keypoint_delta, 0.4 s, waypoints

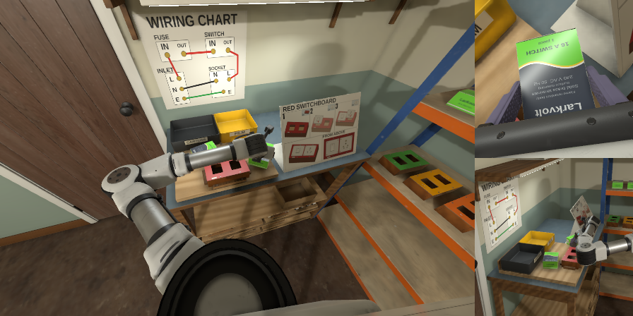R 105 503 490, 22 76 61, 94 0 -34, 87. Base. Camera 600, 0 74 67, 100 0 0

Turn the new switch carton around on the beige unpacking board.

R537507486435500465436499553 B500500500
